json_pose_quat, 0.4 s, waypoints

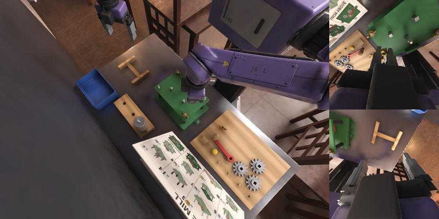R 497 -275 265, 0 0 -100, 55 -83 0, 94. L 435 95 201, 1 -1 -100, -66 -75 0, 17. Base. Camera 633 249 736, -16 -32 -93, -80 59 -6
{"right": {"position": [0.497, -0.275, 0.265], "rotation": [0.000, -0.958, -0.288, 0.000], "gripper": 0.094}, "left": {"position": [0.435, 0.095, 0.201], "rotation": [0.002, 0.935, -0.354, 0.005], "gripper": 0.017}, "base": [0.000, 0.000, 0.000]}

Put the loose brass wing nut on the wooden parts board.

{"right": {"position": [0.496, -0.275, 0.265], "rotation": [0.000, -0.957, -0.288, 0.000]}, "left": {"position": [0.380, 0.245, 0.200], "rotation": [0.000, 0.918, -0.396, 0.001], "gripper": 0.000}}
